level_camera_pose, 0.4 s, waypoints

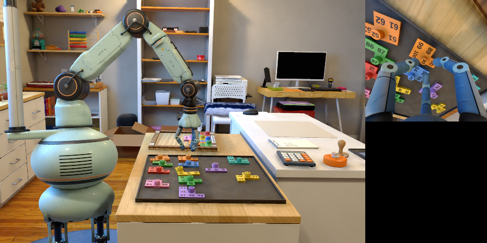R 36 410 1400, -1 100 1, 100 1 8, 34, tips 0 -25 146, 22 12 146, -22 13 146. Base. Camera 1197, 0 21 98, 100 -2 0
R509602600499600501600501508034t500500500i500500500m500500500 B500500500

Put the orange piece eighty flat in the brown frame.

R508604597499600500600501506035i500501500m501500500
